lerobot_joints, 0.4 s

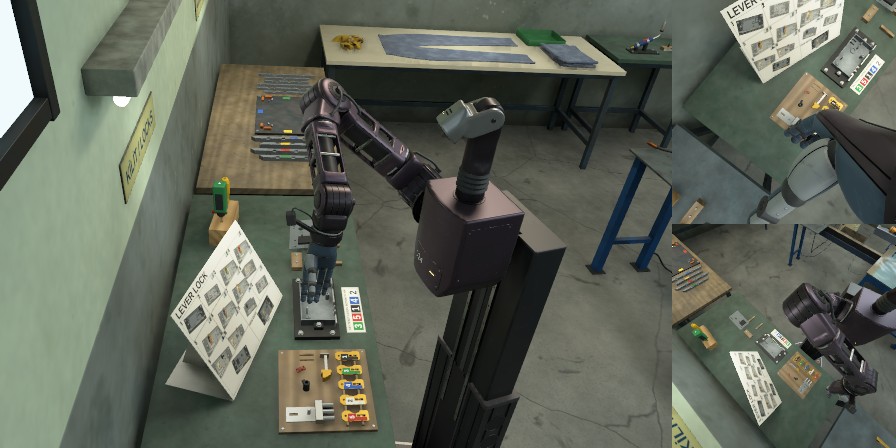R joints 133 22 -117 120 -69 55 16, 414 39 461, 33 69 -65, -11 -65 -75, 81, tips 13 -10 103, 18 89 104, 3 90 105, -11 90 102, -24 88 86. Torso joints 928. Base. Camera 721 871 1270, -32 -75 -58, -94 34 7
{"j1.pos": 133.1, "j2.pos": 21.6, "j3.pos": -117.0, "j4.pos": 120.4, "j5.pos": -69.2, "j6.pos": 55.4, "j7.pos": 15.8, "grip.pos": 100, "thumb_x.pos": 12.5, "thumb_y.pos": -10.4, "thumb_z.pos": 103.3, "index_x.pos": 17.7, "index_y.pos": 89.0, "index_z.pos": 104.3, "middle_x.pos": 3.3, "middle_y.pos": 89.6, "middle_z.pos": 105.3, "ring_x.pos": -10.5, "ring_y.pos": 89.9, "ring_z.pos": 102.2, "little_x.pos": -23.6, "little_y.pos": 87.9, "little_z.pos": 85.8, "t1.pos": 927.5, "forward.pos": 0.0, "left.pos": 0.0, "turn_left.pos": 0.0}

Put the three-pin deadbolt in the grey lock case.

{"j1.pos": 109.8, "j2.pos": 29.8, "j3.pos": -103.8, "j4.pos": 122.0, "j5.pos": -49.7, "j6.pos": 41.1, "j7.pos": 7.5, "grip.pos": 100, "thumb_x.pos": 12.5, "thumb_y.pos": -10.3, "thumb_z.pos": 103.3, "index_x.pos": 17.8, "index_y.pos": 89.0, "index_z.pos": 104.3, "middle_x.pos": 3.3, "middle_y.pos": 89.6, "middle_z.pos": 105.3, "ring_x.pos": -10.6, "ring_y.pos": 89.9, "ring_z.pos": 102.2, "little_x.pos": -23.7, "little_y.pos": 87.8, "little_z.pos": 85.8, "t1.pos": 927.5, "forward.pos": -0.1, "left.pos": 0.0, "turn_left.pos": 0.0}
